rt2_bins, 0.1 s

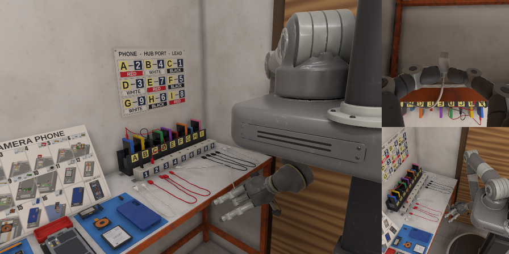R 348 -166 730, 77 -1 -63, 6 100 5, 9, tips 0 -20 157, 30 126 156, 0 13 159, -30 124 158. Base. Camera -108 535 1267, 68 -68 -27, -72 -70 -4

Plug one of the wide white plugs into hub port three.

0 130 128 115 128 127 129 255 128 128 128 128 128 128 128 128 128 128 128 128 128 128 128
